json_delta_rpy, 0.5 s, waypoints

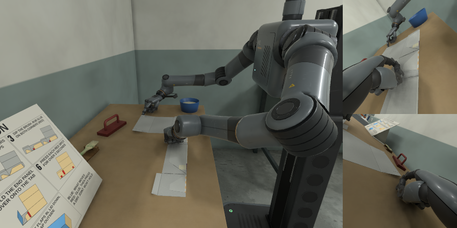R 656 -282 -16, 24 32 -92, 55 73 40, 0, tips 35 78 94, 30 110 120, 6 40 65, -13 37 59. L 455 92 -7, 10 -20 -97, -51 83 -23, 0, tips 35 -78 94, 30 -112 120, 6 -41 65, -13 -37 59. Base. Camera 359 841 440, 13 -92 -37, -99 -14 -1

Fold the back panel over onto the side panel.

{"right": {"position": {"x": 0.7, "y": 17.7, "z": 9.1}, "rotation": {"roll": 0.2, "pitch": 0.1, "yaw": 1.1}, "thumb": {"thumb_x": -0.1, "thumb_y": -2.8, "thumb_z": 3.7}, "index": {"index_x": 0.1, "index_y": -2.2, "index_z": 0.4}, "middle": {"middle_x": 0.0, "middle_y": 0.0, "middle_z": 0.1}, "ring": {"ring_x": 0.1, "ring_y": -0.1, "ring_z": 0.4}}, "left": {"position": {"x": 0.4, "y": 0.2, "z": -5.6}, "rotation": {"roll": 1.3, "pitch": 0.9, "yaw": 0.1}, "thumb": {"thumb_x": -0.1, "thumb_y": -0.1, "thumb_z": -0.2}, "index": {"index_x": 0.0, "index_y": 3.7, "index_z": 1.3}, "middle": {"middle_x": 0.0, "middle_y": 0.0, "middle_z": -0.1}, "ring": {"ring_x": 0.5, "ring_y": -0.1, "ring_z": 0.6}}}
